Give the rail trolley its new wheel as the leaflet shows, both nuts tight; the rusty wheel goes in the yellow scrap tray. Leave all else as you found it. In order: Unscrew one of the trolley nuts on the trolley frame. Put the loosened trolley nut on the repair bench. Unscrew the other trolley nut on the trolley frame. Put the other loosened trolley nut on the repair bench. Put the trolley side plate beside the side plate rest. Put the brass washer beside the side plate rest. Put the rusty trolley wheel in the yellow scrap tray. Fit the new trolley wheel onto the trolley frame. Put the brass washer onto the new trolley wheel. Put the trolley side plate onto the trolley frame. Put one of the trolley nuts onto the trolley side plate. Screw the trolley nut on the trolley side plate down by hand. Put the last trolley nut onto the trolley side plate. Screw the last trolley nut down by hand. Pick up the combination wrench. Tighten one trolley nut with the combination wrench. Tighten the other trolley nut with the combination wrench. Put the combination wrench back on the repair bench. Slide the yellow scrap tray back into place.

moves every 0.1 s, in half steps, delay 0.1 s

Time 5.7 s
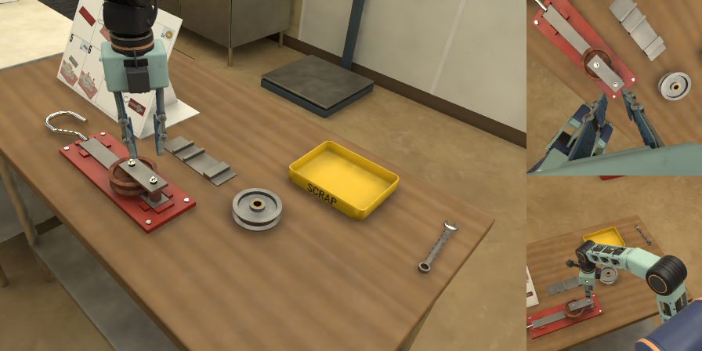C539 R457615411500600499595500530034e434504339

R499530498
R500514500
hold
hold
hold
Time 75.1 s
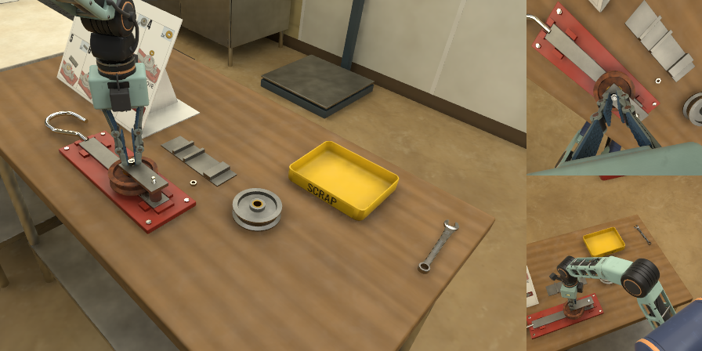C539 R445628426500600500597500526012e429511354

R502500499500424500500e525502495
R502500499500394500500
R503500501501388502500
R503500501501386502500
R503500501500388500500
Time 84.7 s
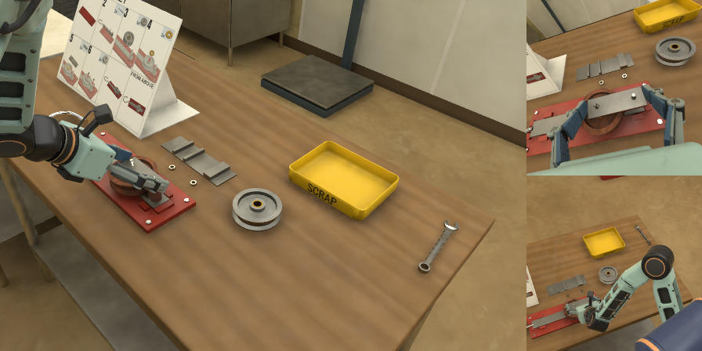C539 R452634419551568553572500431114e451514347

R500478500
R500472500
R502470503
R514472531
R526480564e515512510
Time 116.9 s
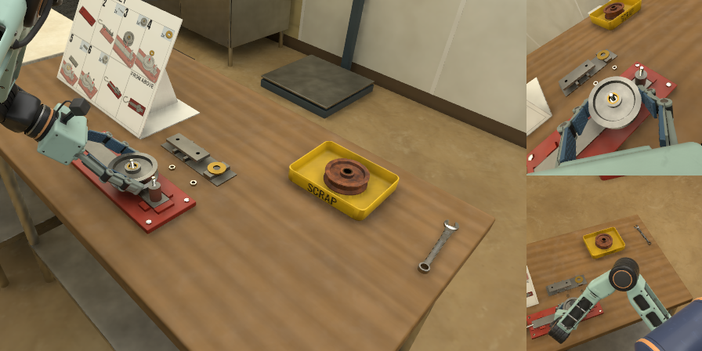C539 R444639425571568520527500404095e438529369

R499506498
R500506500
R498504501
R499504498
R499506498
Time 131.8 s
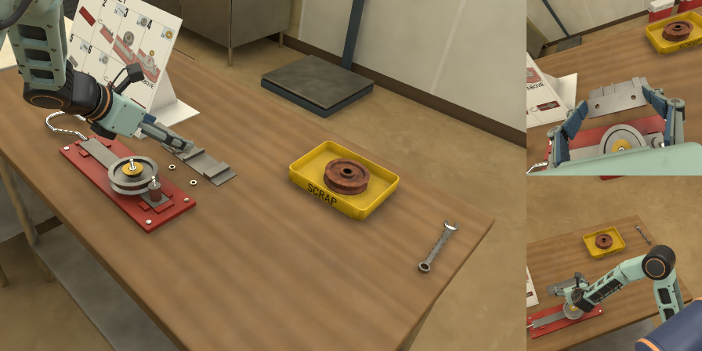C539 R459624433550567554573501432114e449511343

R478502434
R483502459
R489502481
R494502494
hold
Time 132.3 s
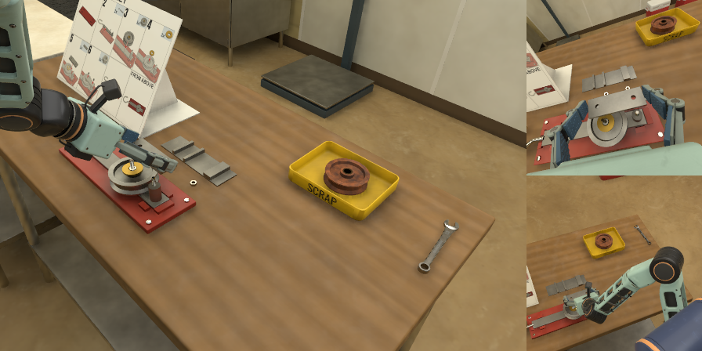C539 R455624423551567554573500431114e446508339

hold
hold
R498500497
R494500494
R493500492
R492502491500502500500
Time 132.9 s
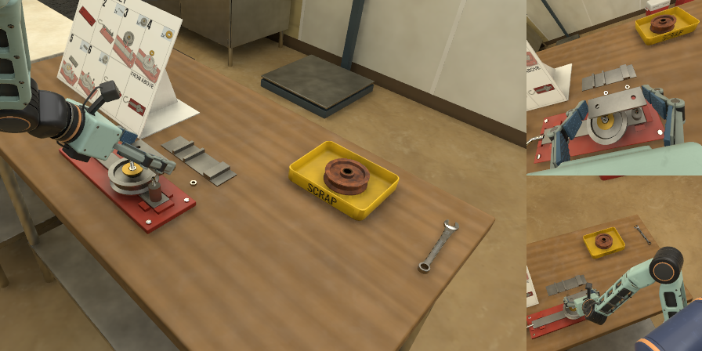C539 R455625422551567554573500431114e445507339

R492504491
R493504492
R493504492
R492504491
R492502491
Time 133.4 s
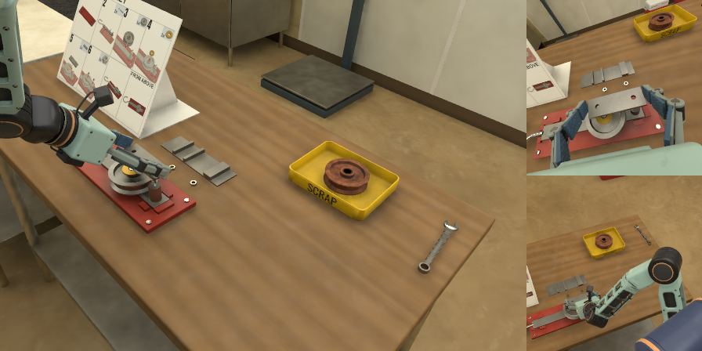C539 R453626420551567553572500431114e445508340

R493504492
R494506494
R498510497
R499510498
R499508498
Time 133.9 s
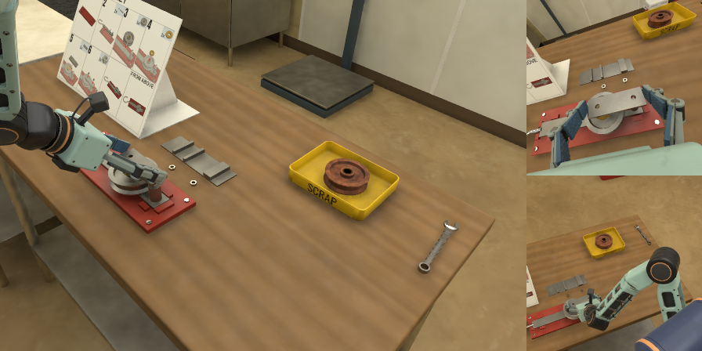C539 R452628419551567553572500431114e446509342

R499508498
R500510500
R498510501
R498508501
R499508498
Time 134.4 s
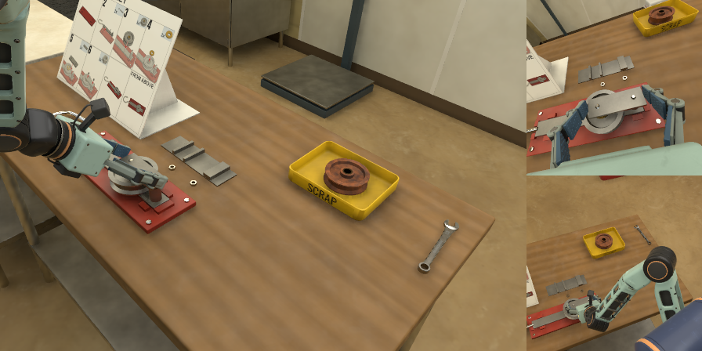C539 R451631419551567553572500431114e447511345

R501508497
R499508498
R500508500
R500506500
hold
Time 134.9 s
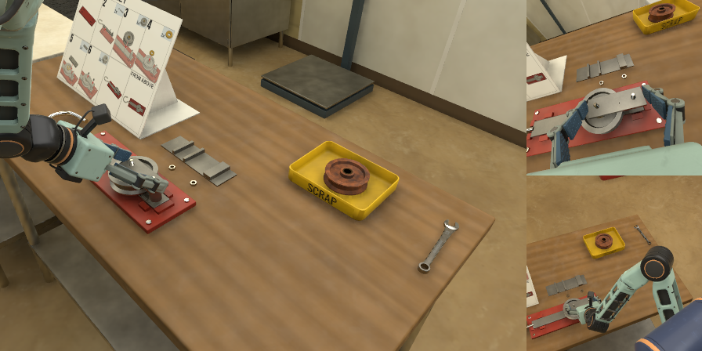C539 R452633419552567553572500431114e448513347

R497502499
hold
hold
R500498500500500500500
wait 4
R500500500500500500516
hold
hold
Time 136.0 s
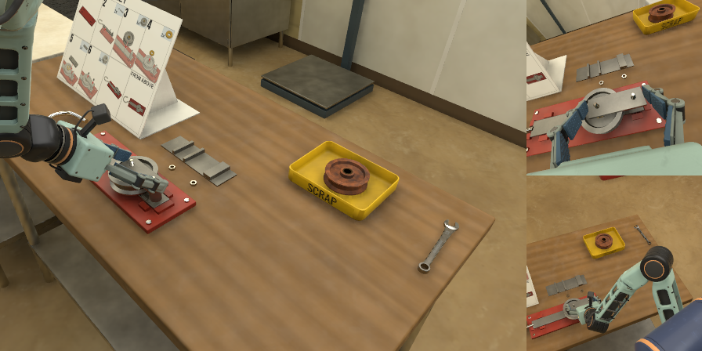C539 R452633419552567553572499431119e448513347

hold
R500496500
R500486500
R500468500499502503460
R501448502498502504460
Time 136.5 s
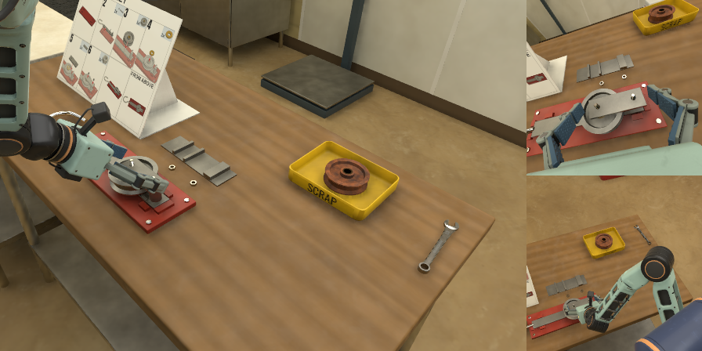C539 R452632419552567553572499431130e447512345

R506450510494506510460
R513472527487512526460
R520492542480518537460
R519498549479520540460e553524508
R516502548477520541460e574544524
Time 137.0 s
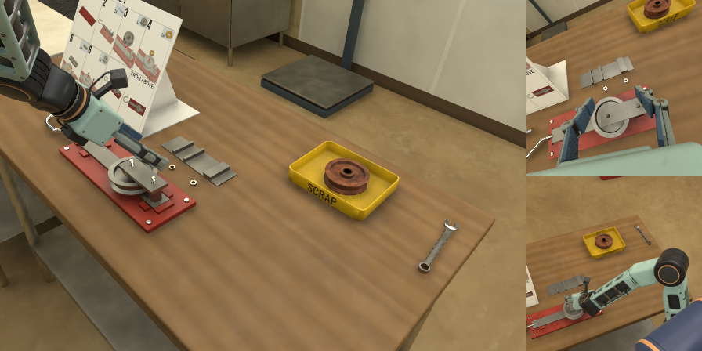C539 R454623425540583540563506423073e448507337

R519502545476522539467e578560535
R517502546475524540500
R517502546473524537500
R517508541475524533500
R514520536477520527500
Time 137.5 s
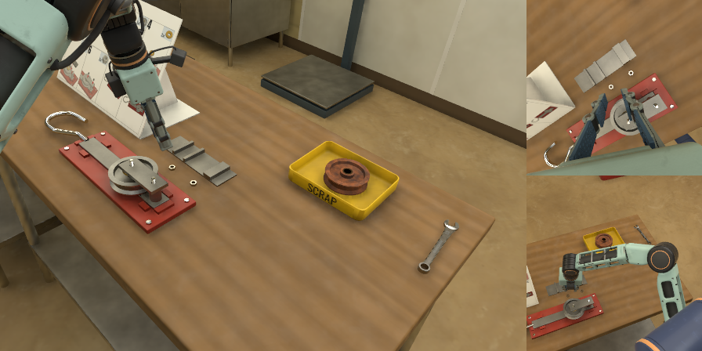C539 R459623438512599512542506409033e466527350

R512536525482514517500
R506554515491508508500
R501556506498504504500
R501546502
R501530502
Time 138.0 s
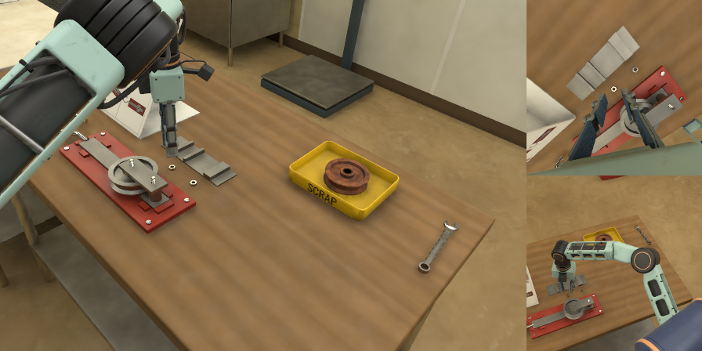C539 R461635443499600499532500405033e468540360

R500516500
R500508500
hold
hold
hold
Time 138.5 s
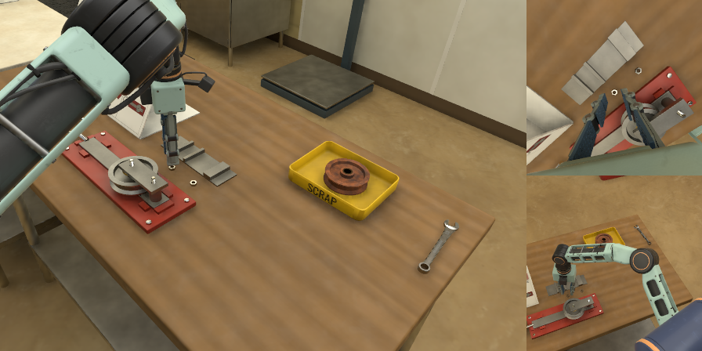C539 R461638443500600500532500405033e469541360

R500514500500500500491
R501530497
R500532500500502500500
R500520500
R500512500
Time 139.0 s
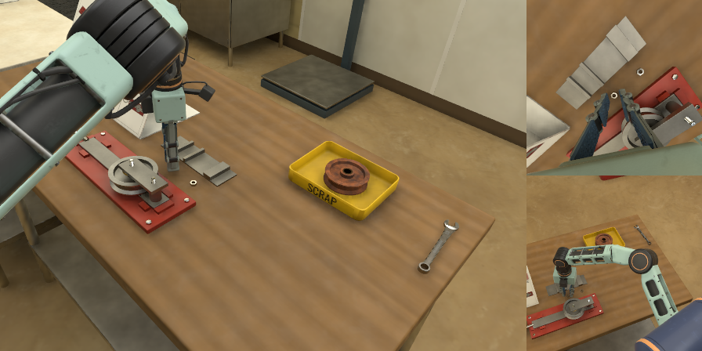C539 R461643443500600500531500405024e469543361

R500508500
R500504500
hold
hold
R500500500500500500475
hold
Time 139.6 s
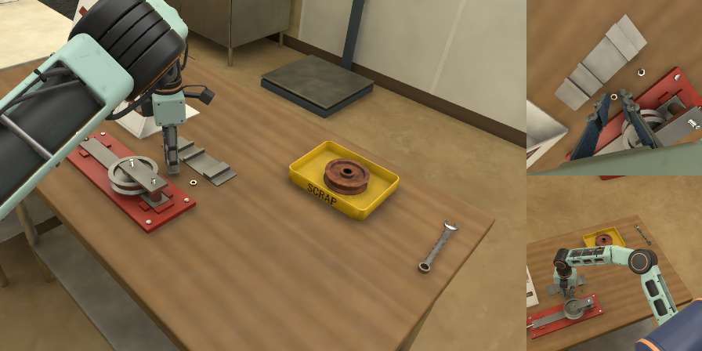C539 R461645443500600500531500405024e469544361

hold
hold
hold
hold
R500496500500498500500
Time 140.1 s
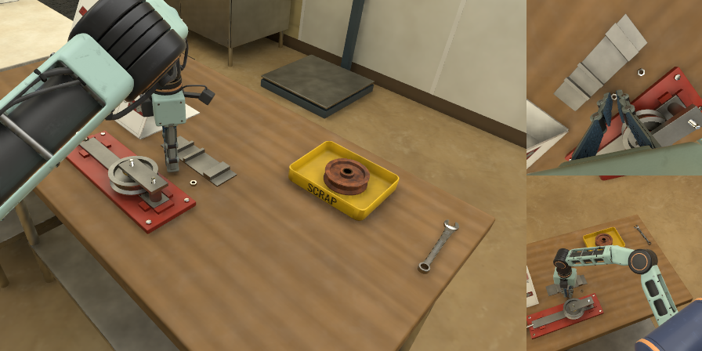C539 R461645443500600500531500405012e469544362

R500480500500492500500
R500468500500484500500
R499438498502480499500e502478483
R499512498500506500500e500506504
hold
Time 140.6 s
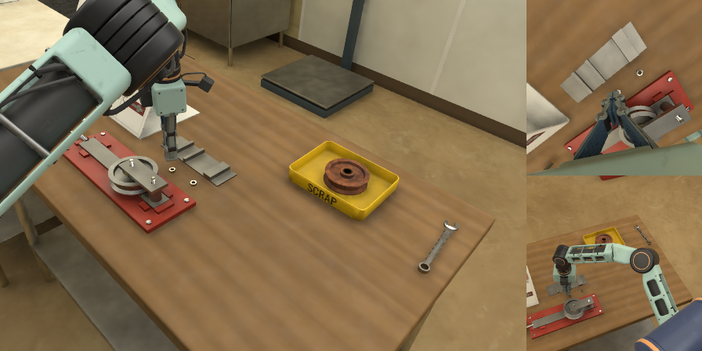C539 R461636443500600501540501408000e469541360

R499526503
hold
hold
R503500501500500500534
R503496498
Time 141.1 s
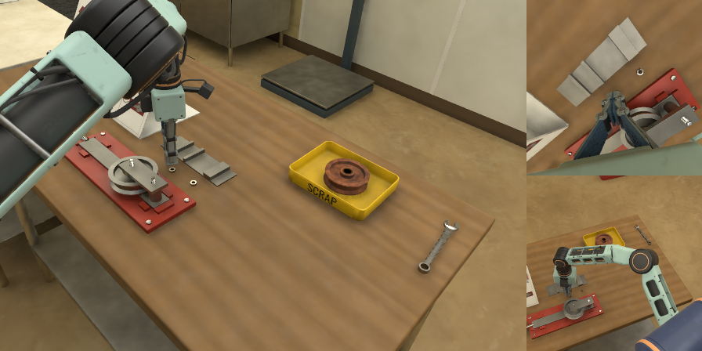C539 R461642443500600500535500406000e469542361

R502492496
R501490495
R501492495
R502494496
hold
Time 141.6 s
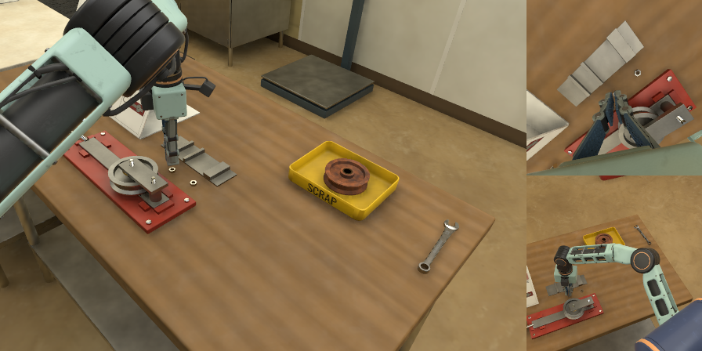C539 R462640441500600500535500406018e469541359

hold
hold
R500500500500500500491
R499502498
R499504498
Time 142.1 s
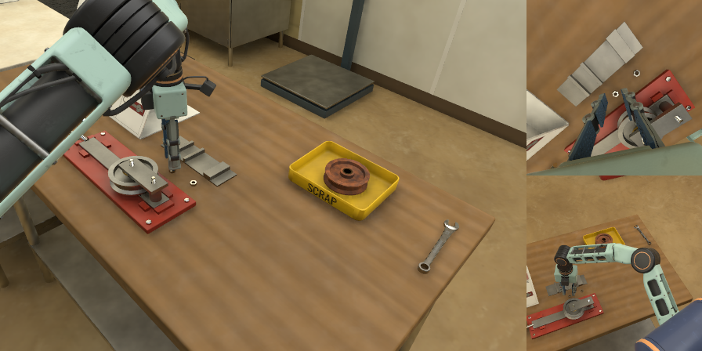C539 R462640441500600500535500406027e469541359

R499506498502498499500
R499510498
R499510498
R499510498
R499510498
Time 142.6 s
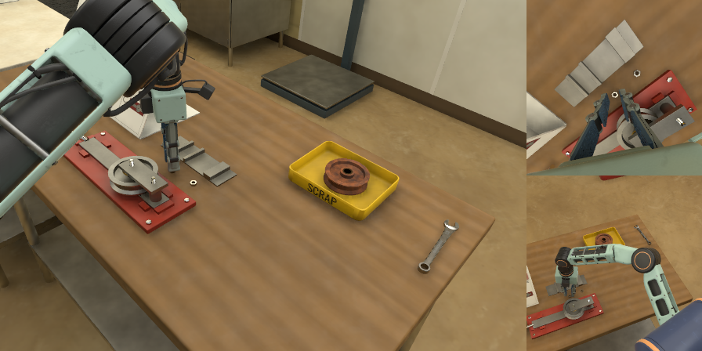C539 R462642441500600501536500407025e470541359

R499510498
R500510500
R500508500
R500508500
R500508500
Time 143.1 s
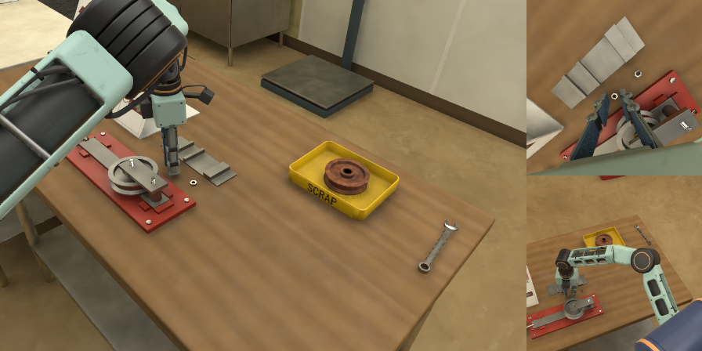C539 R461645441500600500536500407025e470542360

R500508500
R500508500
R500500500
hold
hold
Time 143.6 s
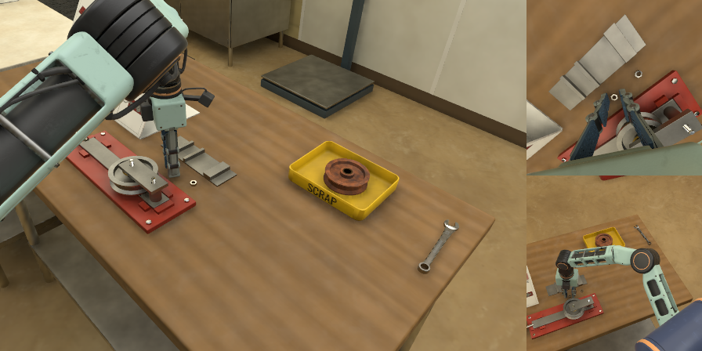C539 R461646441500600500536500407025e470542360

hold
hold
hold
R500500500500500500475
hold
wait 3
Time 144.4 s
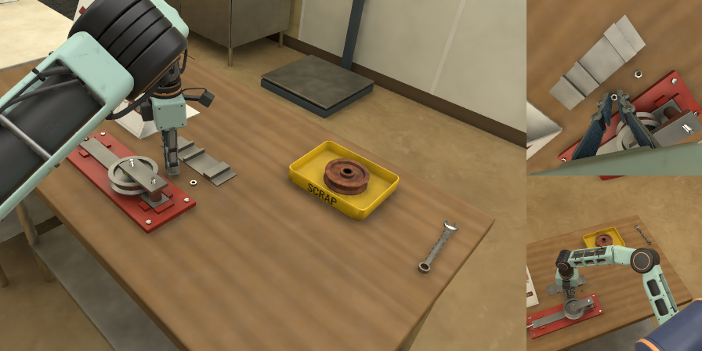C539 R461646441500600500536500407012e470542360

hold
hold
hold
R500498500500498500500
R500484500500494500500
